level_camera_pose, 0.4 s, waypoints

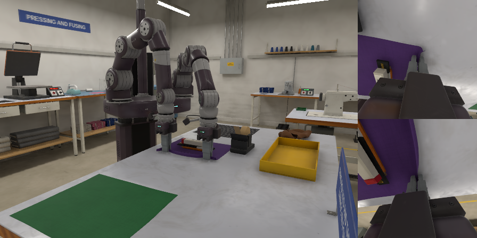R -53 322 1021, 1 100 2, -52 2 -85, 8. L 112 322 925, 0 100 2, -51 2 -86, 8. Base. Camera 1195, 0 19 98, 100 0 0
R487580505501600502448502415008 L528580481500600502449502414008 B500500500

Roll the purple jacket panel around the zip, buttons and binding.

R488581507501600502449503414003 L529581483501600503449502414003
